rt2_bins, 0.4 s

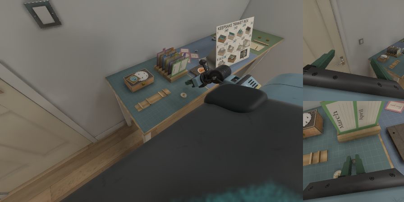R 454 -528 53, 67 2 -74, 3 -100 0, 13. L 338 432 551, 87 -48 -7, -47 -79 -39, 110. Base. Head -34 53. Camera 161 -42 533, 50 -34 -80, -56 -83 0

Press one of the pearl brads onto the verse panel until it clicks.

0 142 147 158 128 128 115 254 128 128 128 128 128 128 0 128 128 128 128 128
